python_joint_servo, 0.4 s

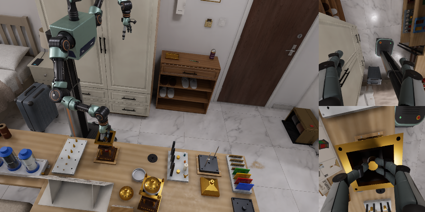R joints 10 38 80 38 -92 -100, 457 -490 203, 0 0 -100, -6 100 0, 14, tips 0 -16 145, 12 15 146, -12 16 146. L joints 14 125 138 -55 76 -51, 314 326 581, 0 0 -100, 0 -100 0, 126, tips 0 75 145, 12 -74 147, -12 -74 147. Torso joints 943. Base. Camera 938 -1327 1377, -12 73 -67, 97 24 9
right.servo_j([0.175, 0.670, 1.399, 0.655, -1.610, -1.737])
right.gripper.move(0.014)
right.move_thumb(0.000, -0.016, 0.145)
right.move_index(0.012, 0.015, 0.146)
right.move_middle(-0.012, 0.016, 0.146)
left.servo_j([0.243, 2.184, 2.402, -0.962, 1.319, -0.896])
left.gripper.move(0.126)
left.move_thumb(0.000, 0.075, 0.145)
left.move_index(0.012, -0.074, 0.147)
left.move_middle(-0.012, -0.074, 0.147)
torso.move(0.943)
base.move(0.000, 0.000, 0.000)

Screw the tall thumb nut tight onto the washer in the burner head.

right.servo_j([0.167, 0.674, 1.408, 0.660, -1.609, -0.908])
right.gripper.move(0.000)
right.move_thumb(0.000, 0.013, 0.129)
right.move_index(0.012, -0.008, 0.135)
right.move_middle(-0.012, -0.006, 0.136)
left.servo_j([0.242, 2.181, 2.401, -0.964, 1.320, -0.896])
